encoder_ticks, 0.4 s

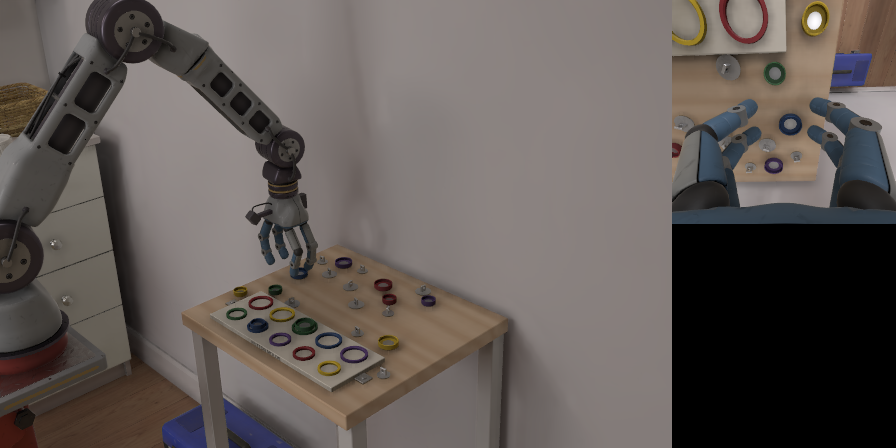R joints 11 34 107 0 39 -101, 829 -105 852, 0 0 -100, 0 100 0, 58, tips 18 -37 147, 18 37 147, -18 37 147, -18 -37 147. Torso joints 357. Base. Camera -123 -1353 1634, 60 69 -41, 74 -67 -5
2175,2432,3264,2045,2496,899,58,18,-37,147,18,37,147,-18,37,147,-18,-37,147,357,0,0,2048

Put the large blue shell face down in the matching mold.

2162,2456,3244,2048,2489,909,58,18,-37,147,18,37,147,-18,37,147,-18,-37,147,357,0,0,2048
